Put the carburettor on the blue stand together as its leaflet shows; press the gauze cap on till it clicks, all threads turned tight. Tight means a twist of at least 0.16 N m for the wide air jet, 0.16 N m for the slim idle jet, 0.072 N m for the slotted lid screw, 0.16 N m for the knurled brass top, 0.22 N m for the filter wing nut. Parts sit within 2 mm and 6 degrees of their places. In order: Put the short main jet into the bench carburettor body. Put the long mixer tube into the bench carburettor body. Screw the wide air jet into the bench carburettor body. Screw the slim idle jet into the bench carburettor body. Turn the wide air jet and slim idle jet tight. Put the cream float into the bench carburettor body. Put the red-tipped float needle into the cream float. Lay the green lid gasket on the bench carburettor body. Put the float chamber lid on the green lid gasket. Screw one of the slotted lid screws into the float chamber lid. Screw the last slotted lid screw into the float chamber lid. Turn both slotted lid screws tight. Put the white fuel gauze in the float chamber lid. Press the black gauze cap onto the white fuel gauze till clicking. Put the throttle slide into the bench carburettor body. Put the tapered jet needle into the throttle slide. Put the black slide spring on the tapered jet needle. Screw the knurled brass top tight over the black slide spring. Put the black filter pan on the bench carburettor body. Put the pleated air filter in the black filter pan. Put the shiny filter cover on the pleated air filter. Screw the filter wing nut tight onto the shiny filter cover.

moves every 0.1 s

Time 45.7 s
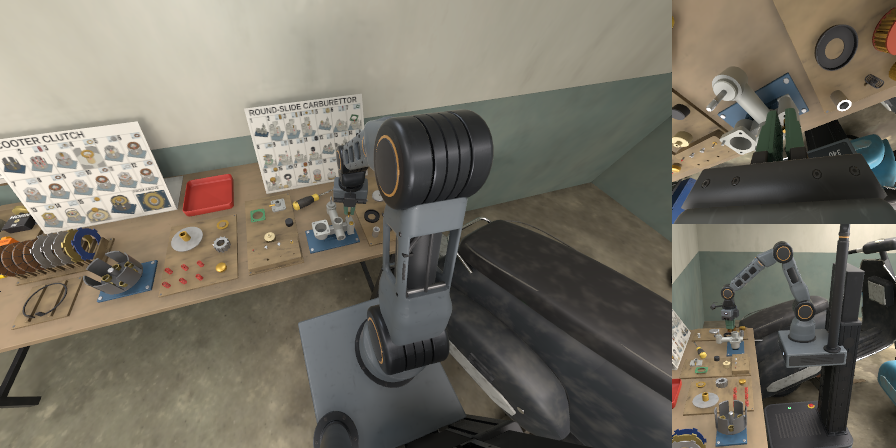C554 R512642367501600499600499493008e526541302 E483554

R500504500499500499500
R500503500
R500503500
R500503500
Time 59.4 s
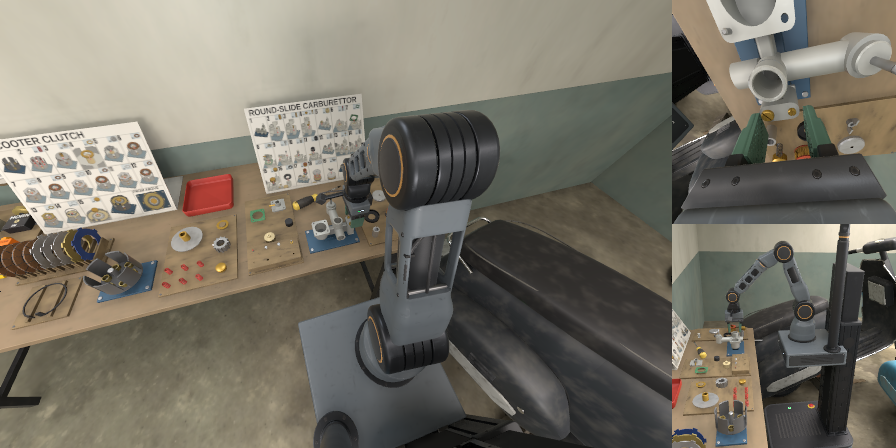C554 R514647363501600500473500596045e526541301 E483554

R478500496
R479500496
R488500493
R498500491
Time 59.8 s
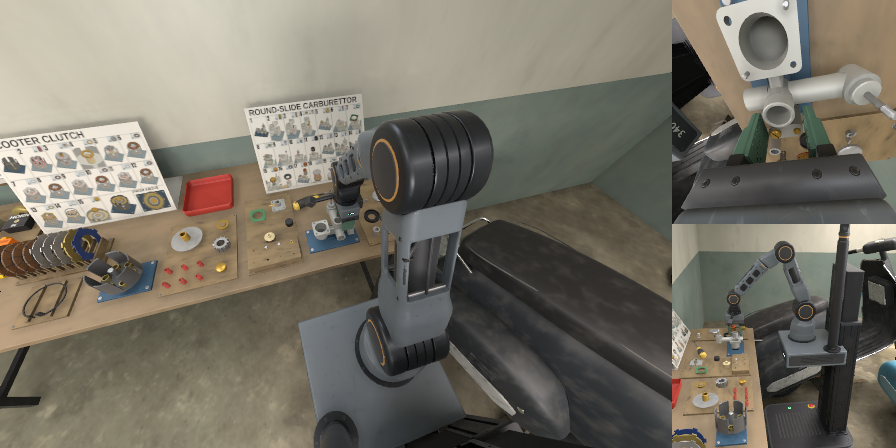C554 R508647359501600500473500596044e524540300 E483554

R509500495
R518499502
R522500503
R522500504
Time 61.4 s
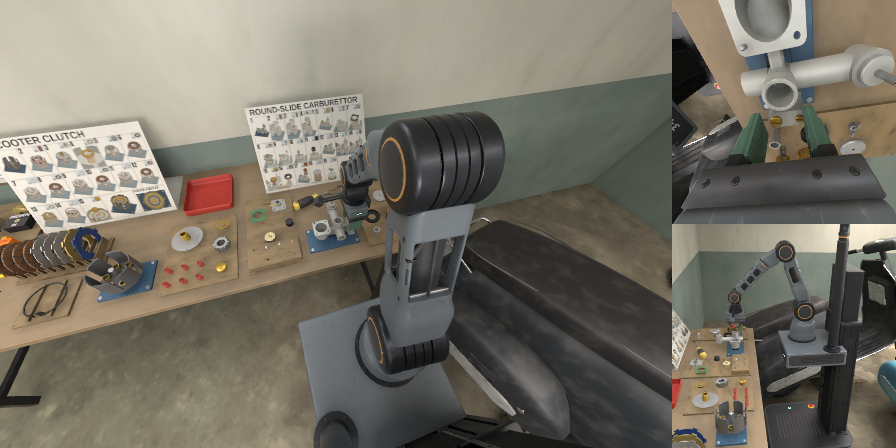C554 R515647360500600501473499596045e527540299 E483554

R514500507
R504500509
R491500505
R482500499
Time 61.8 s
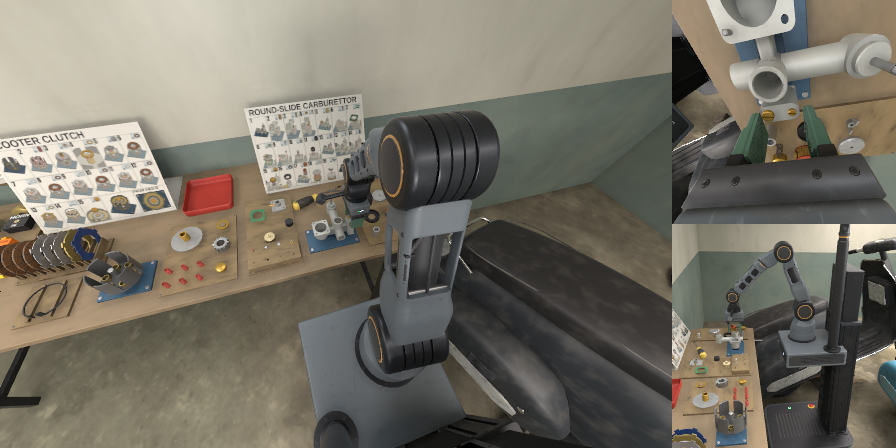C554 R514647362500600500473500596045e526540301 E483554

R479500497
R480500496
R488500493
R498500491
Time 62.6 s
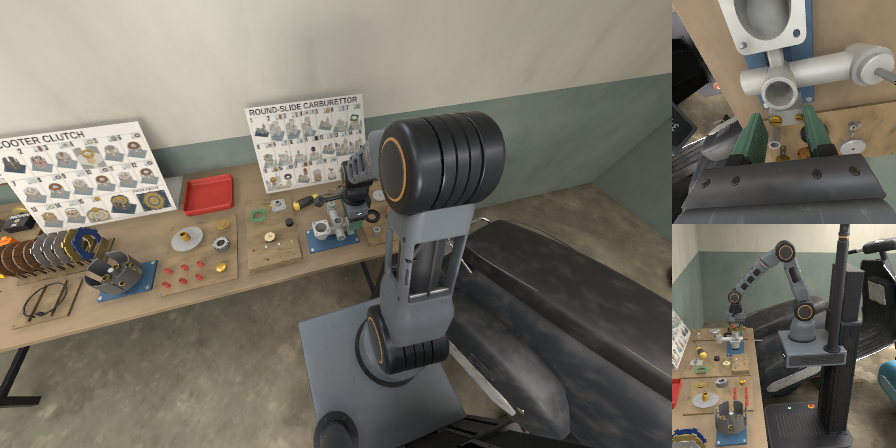C554 R515647360500600501473499596045e527540299 E483554

R513500507
R502501509
R491500505
R482500499
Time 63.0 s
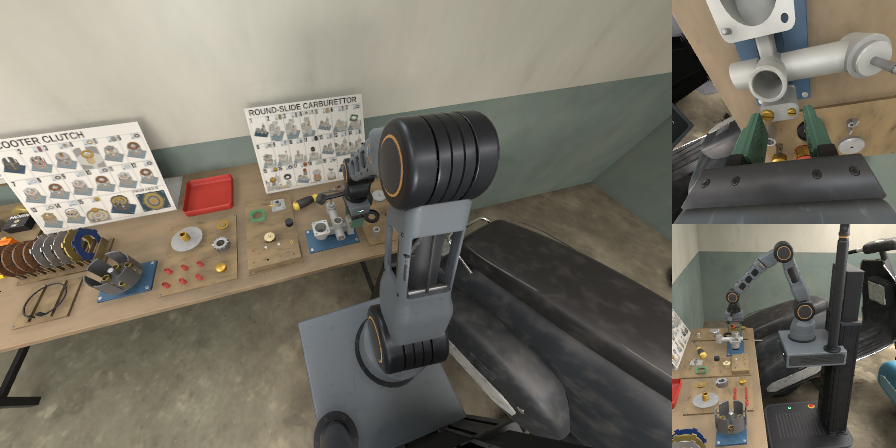C554 R514647363500600500473500596045e526541301 E483554

R478499496
R479500496
R489500493
R499500491
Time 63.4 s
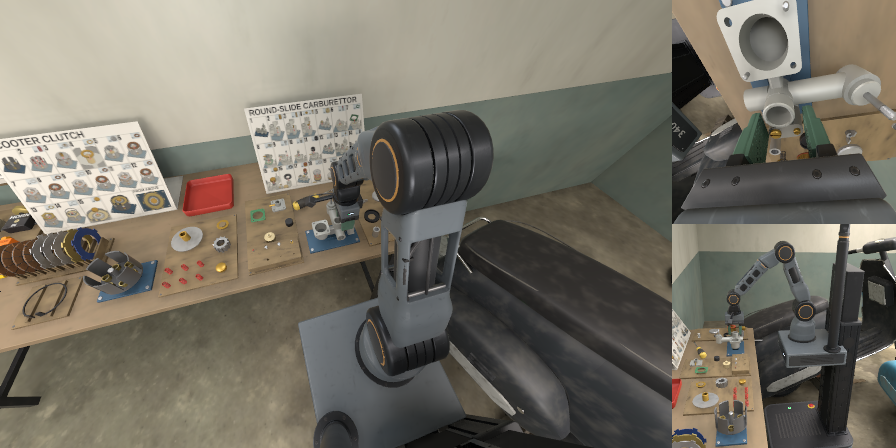C554 R508647359501600500473500596044e524540300 E483554

R510500495
R518500502
R522500503
R522500503
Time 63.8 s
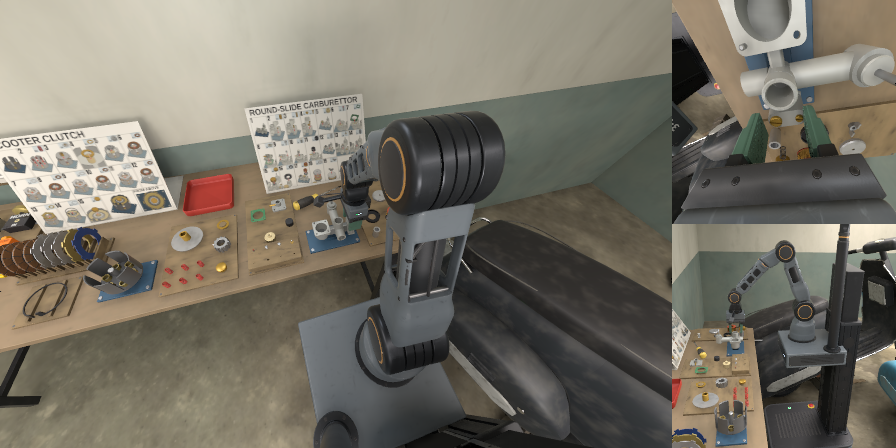C554 R515647360500600501473499596045e527540299 E483554

R515500502
hold
hold
hold
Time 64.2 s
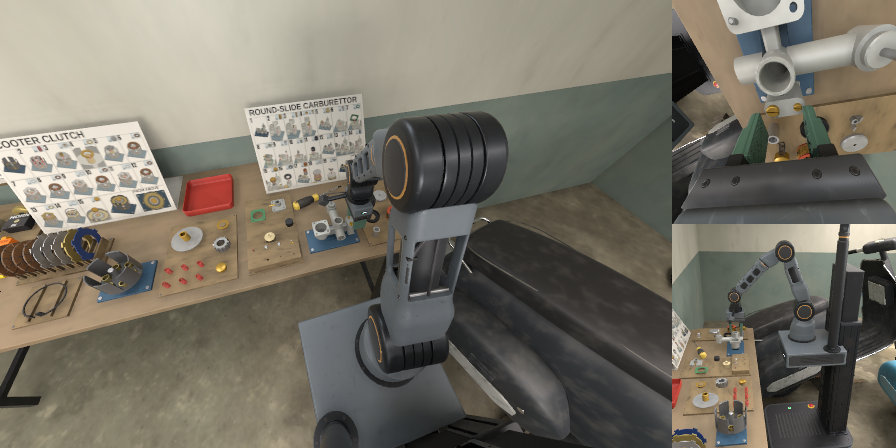C554 R517647361500600501473499596045e527540299 E483554

R501500501
R500500503
hold
hold
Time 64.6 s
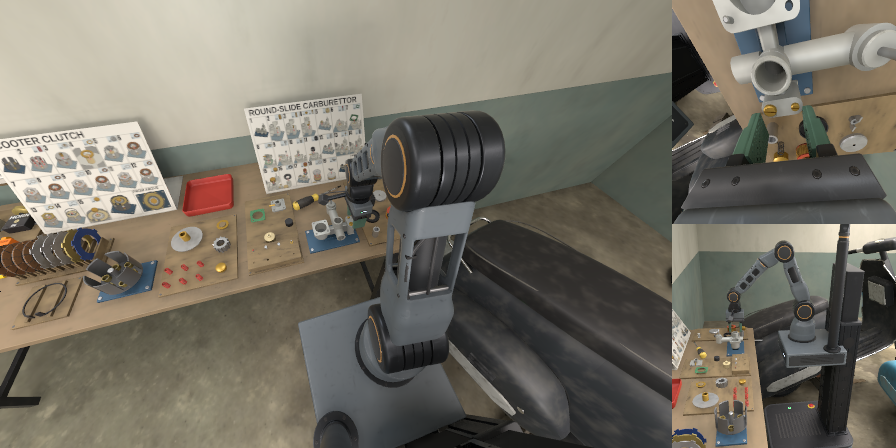C554 R517647362500600501473500596044e527540300 E483554

hold
R500497501
R499492502500499500506
R493482505501498498500
R484474510501497496500
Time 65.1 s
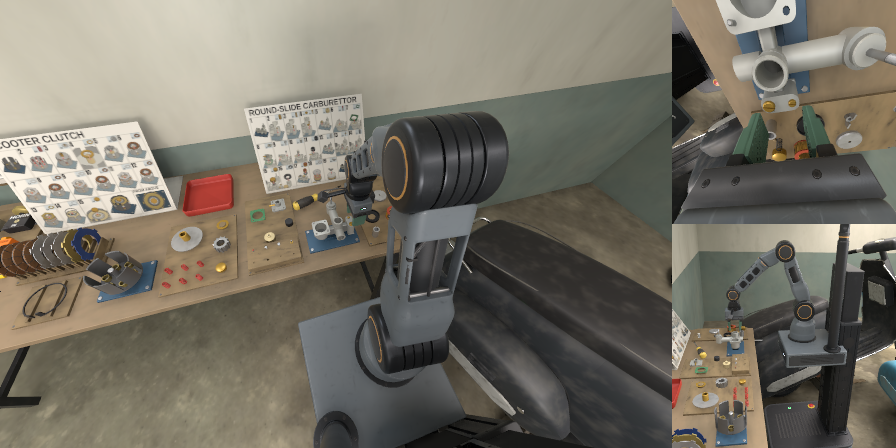C554 R516643363501600501472499596044e527539298 E483554

R473470518502494492500
R463472525504492489500
R455483531505491487500
R450497534506490486500
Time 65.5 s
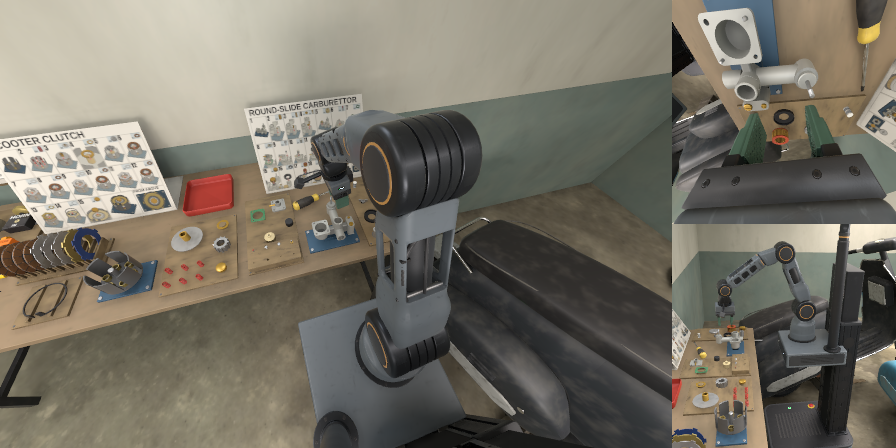C554 R501632373516598507462499592050e520541301 E483554

R450512536507489486500
R452521534507489487500
R456531531507490489500
R462538527507492490500
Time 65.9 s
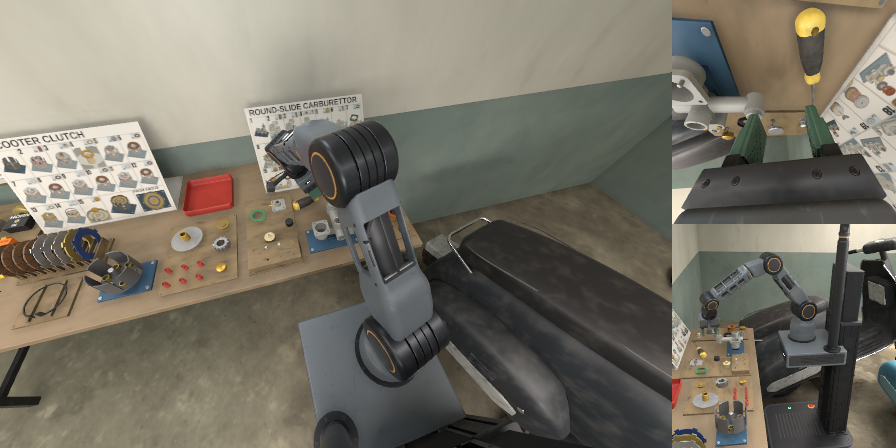C554 R480640388532592520448500585050e504554315 E483554

R472536520505494492500
R481530514504495495500
R491520507
R498512502
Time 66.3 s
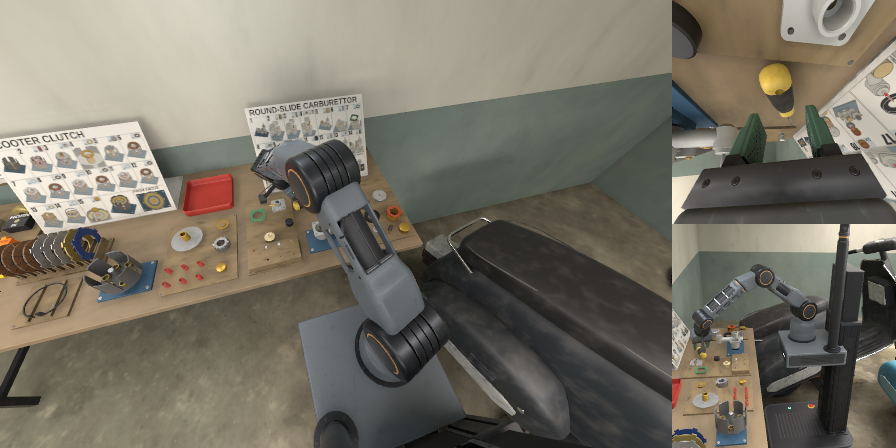C554 R471652394539588528442500581050e495565322 E483554

hold
R501502500500500500500
hold
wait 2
R500502500
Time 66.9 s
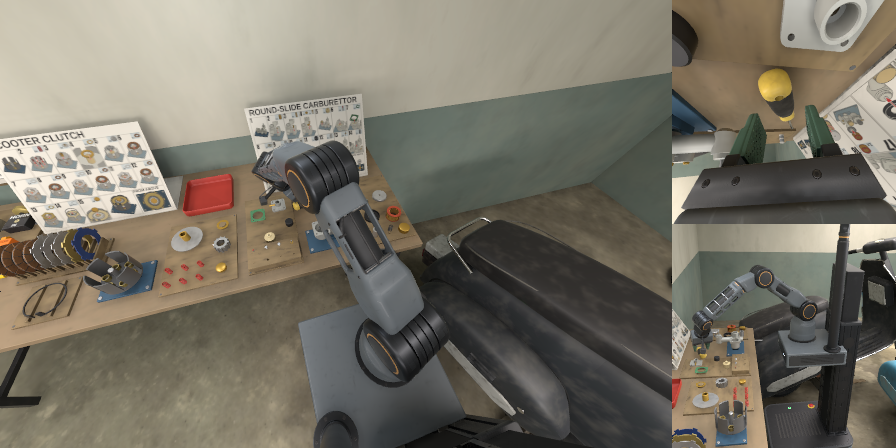C554 R471654394538588528442500581050e495565322 E483554

R500505500
R501510500
R501514499
R501515499
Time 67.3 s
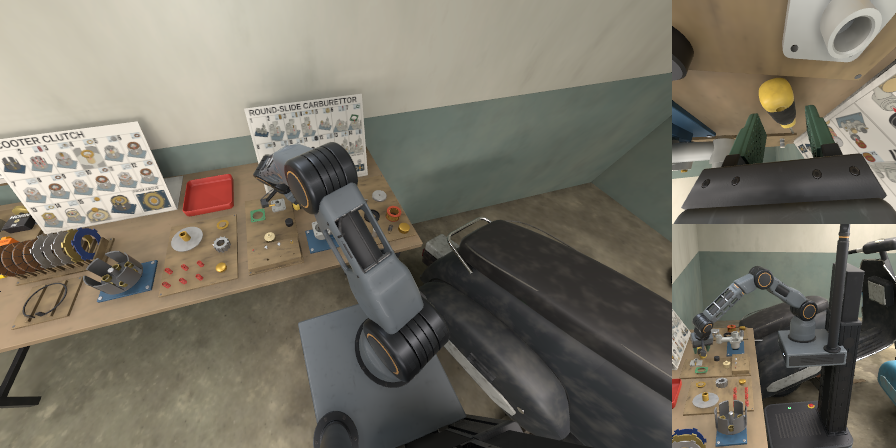C554 R472658394538588528442500581050e494567323 E483554

R500514500
R500510500
R501506500
hold
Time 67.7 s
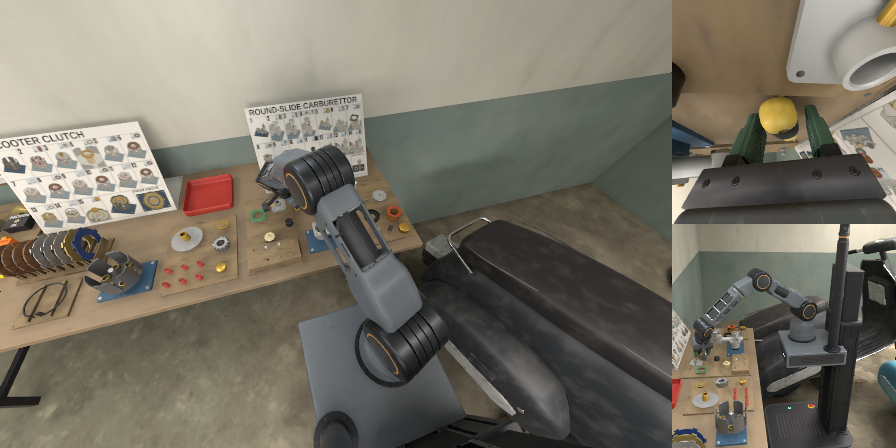C554 R472662394538588528442500581050e493569324 E483554

hold
R500500500500500500460
R500500500500500500460
R500500500500500500460
hold
R500500500500500500460
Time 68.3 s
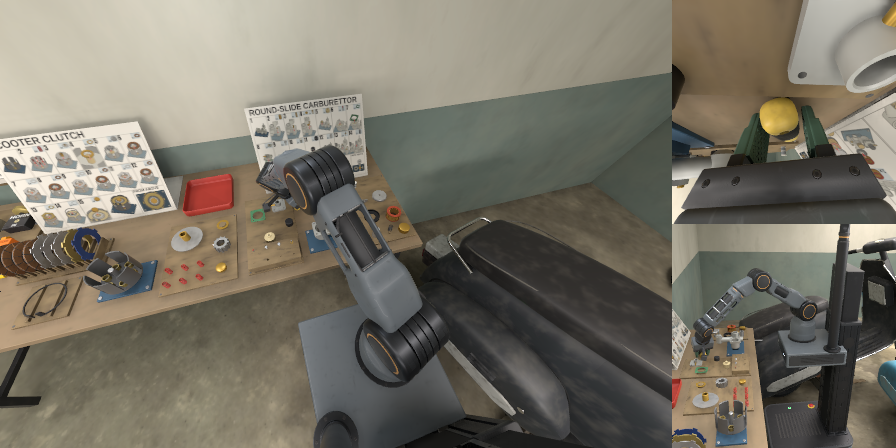C554 R472662394538588528442500581038e493569324 E483554

R500500500500500500462
hold
hold
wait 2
R500496500
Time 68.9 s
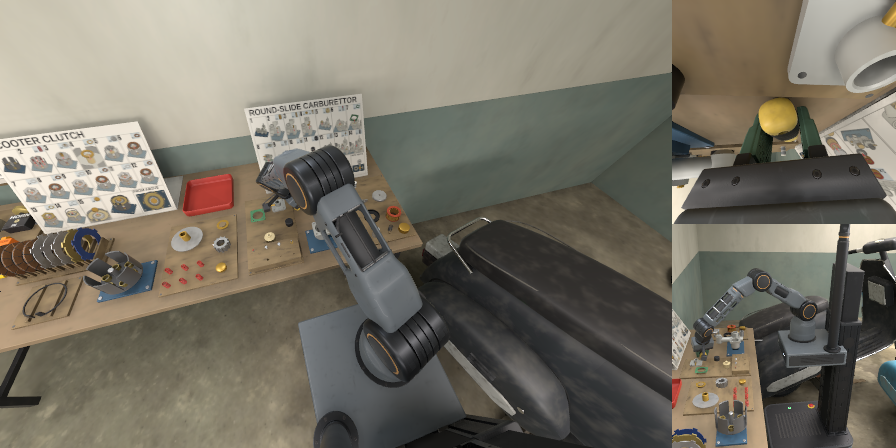C554 R472662394538588528442500581033e493569324 E483554

R500491500
R502478499499501501500
R505466496498502504500
R512455488493505512500
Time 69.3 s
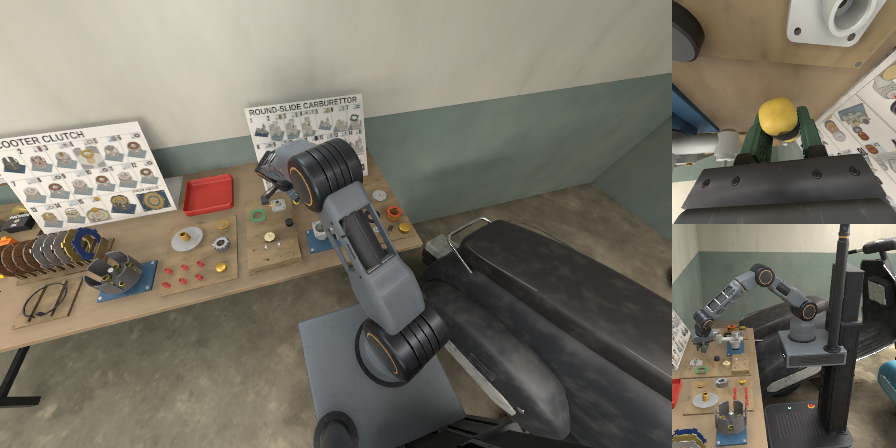C554 R473651392534591525444499583033e496564322 E483554

R520450481489508519500
R524445478487510522500
R525443476486511524500
R527445474486512528500
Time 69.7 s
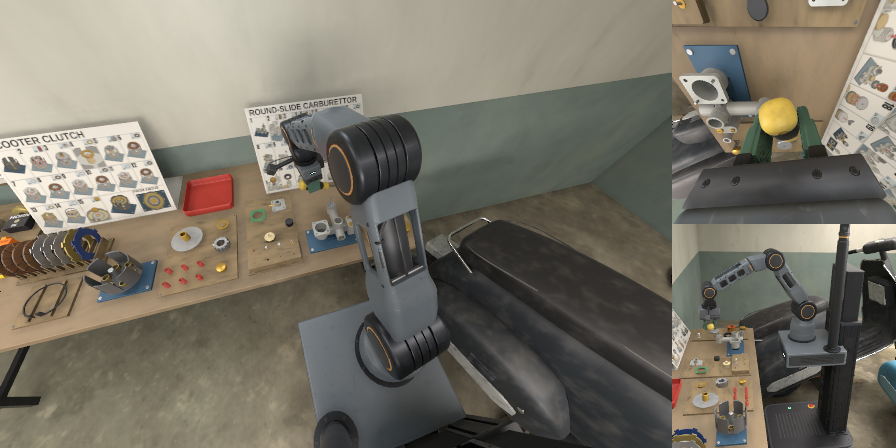C554 R483628383504600504457498590033e512548311 E483554

R530450472487512531500
R531456472487513533500
R531462472488513533500
R532464473490513533500
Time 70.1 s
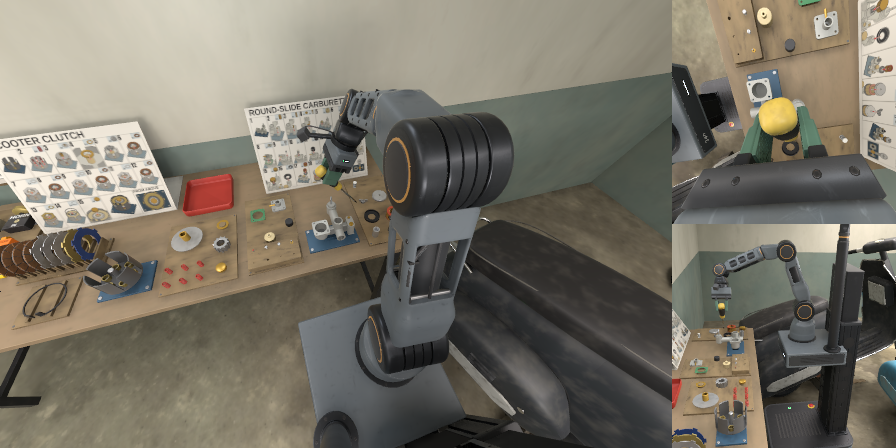C554 R497610371457590491477499597033e527539297 E483554

R534463473493513533500
R533467475495512533500
R530474477496512532500
R523491484498509524500
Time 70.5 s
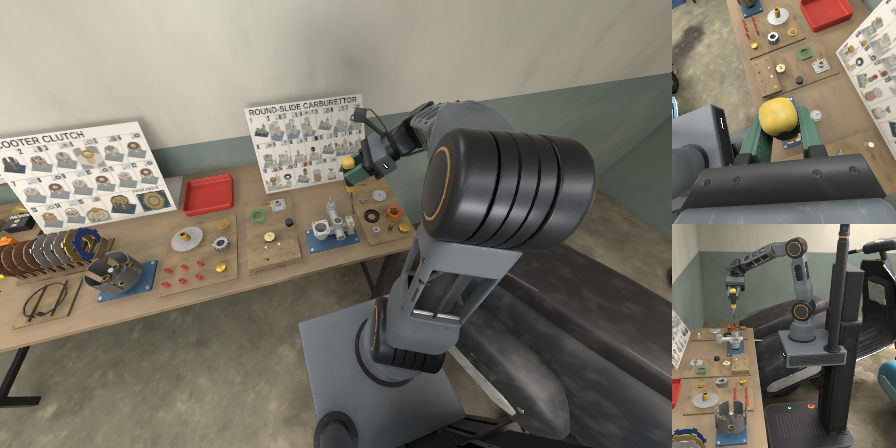C554 R510598360420560497496499600033e534536286 E483554

R514506490499506514500
R506512496499503507500
R502509499
R501505500
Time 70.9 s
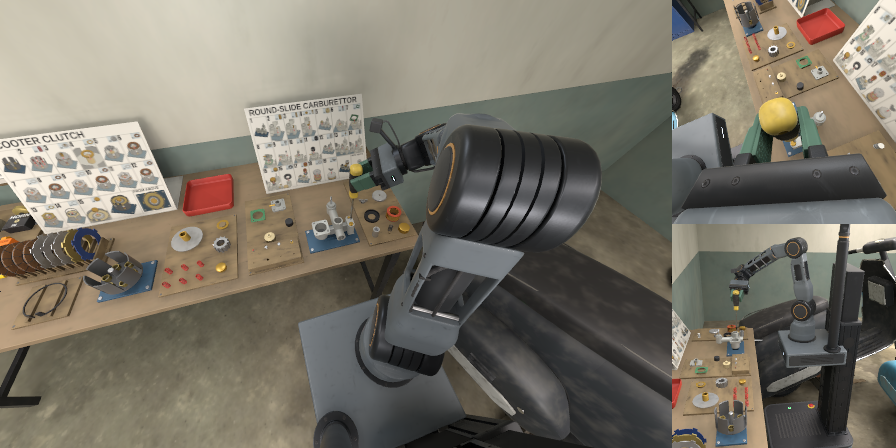C554 R512602359415552500500499600033e536536286 E483554

hold
hold
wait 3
R500500499500499500500
R500501497500499499500
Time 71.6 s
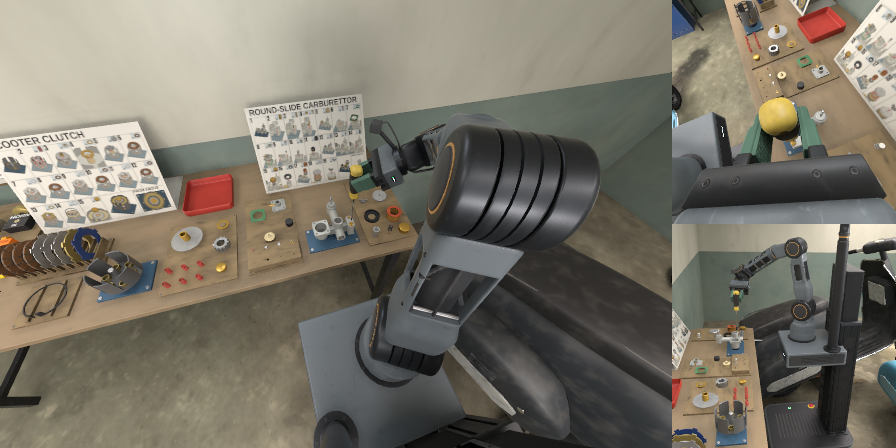C554 R512602358415553499499499600033e536536286 E483554

R500502496
R500502496500500499500
R500503498
R500504499
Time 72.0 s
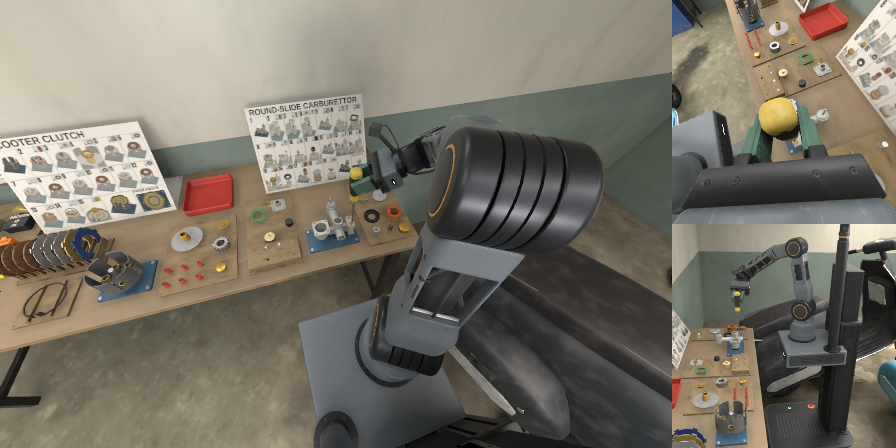C554 R512604357416554499499499600033e535536285 E483554

R500504500
R500503500
R500502500
R500501500
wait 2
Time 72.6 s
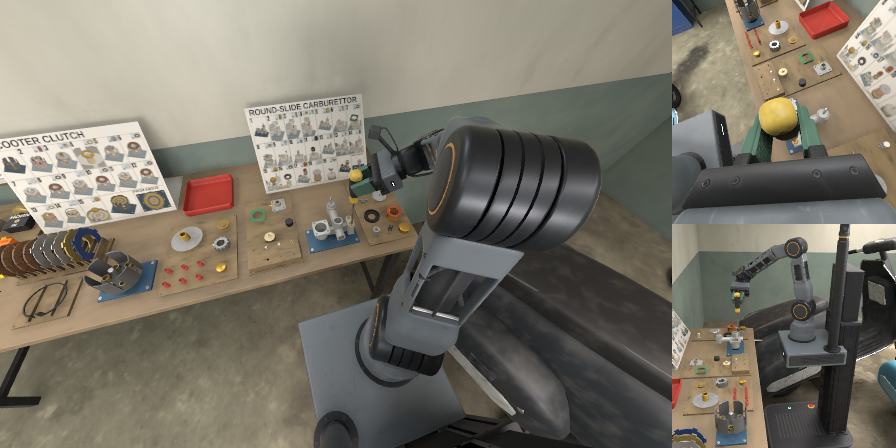C554 R512605357416554499499499600033e536536286 E483554

R500500501499506500500
R499500503499512500500
R499500502500509500500
R499500501
